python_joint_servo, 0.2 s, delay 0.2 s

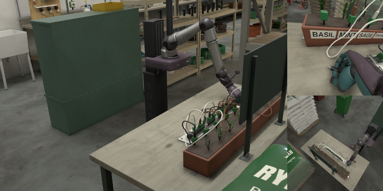R joints 2 63 6 99 14 -27 24, 631 46 -3, 23 36 -91, 85 -53 0, 0, tips 18 36 106, 19 57 108, 7 43 66, -9 40 59, -21 40 53. Torso joints 736. Base. Camera 1424 -1751 845, -64 67 -38, 74 67 -6
arm.servo_j([0.034, 1.098, 0.101, 1.731, 0.242, -0.466, 0.423])
arm.gripper.move(0.000)
arm.move_thumb(0.018, 0.036, 0.106)
arm.move_index(0.019, 0.057, 0.108)
arm.move_middle(0.007, 0.043, 0.066)
arm.move_ring(-0.009, 0.040, 0.059)
arm.move_little(-0.021, 0.040, 0.053)
torso.move(0.736)
base.move(0.000, 0.000, 0.000)

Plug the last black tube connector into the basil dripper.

arm.servo_j([0.031, 1.055, 0.098, 1.752, 0.251, -0.445, 0.419])
arm.move_thumb(0.020, 0.052, 0.096)
arm.move_index(0.021, 0.041, 0.098)
arm.move_middle(0.007, 0.044, 0.063)
arm.move_ring(-0.010, 0.041, 0.056)
arm.move_little(-0.021, 0.041, 0.051)
